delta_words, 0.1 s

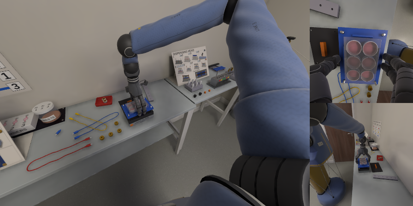R -113 489 528, 1 100 0, 49 -1 -87, 118, tips 0 -71 177, 15 69 178, -15 69 178. Base. Camera 591, 0 66 75, 100 0 0

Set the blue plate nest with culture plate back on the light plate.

R left 1 down 5 tipaway 0 close 15t500529501i500479501m500475501 B500500500
